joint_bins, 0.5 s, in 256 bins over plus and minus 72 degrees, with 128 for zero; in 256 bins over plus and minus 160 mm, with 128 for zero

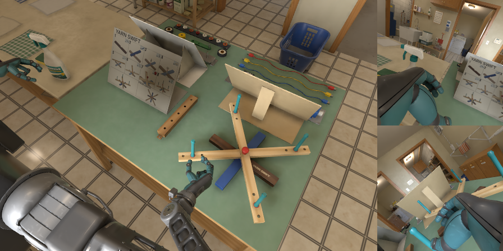R joints -1 89 -61 126 116 58 37, 415 -349 959, 76 61 -25, 62 -78 0, 33, tips 15 23 125, 24 70 126, 6 70 126, -10 40 66. L joints -28 30 45 120 77 -61 27, 416 461 1031, 38 -67 -64, -87 -49 0, 50, tips 15 -14 124, 24 -80 126, 7 -80 125, -10 -40 66. Torso joints 574. Base. Camera 61 -511 1751, 50 28 -82, 48 -87 0

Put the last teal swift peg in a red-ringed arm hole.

125 137 125 132 124 133 136 88 128 128 128 128 128 128 128 128 128 128 128 128 128 128 128 128 128 128 128 133 128 128 128 128 128 128 128 128 128 128 128 128 128 128 128 128
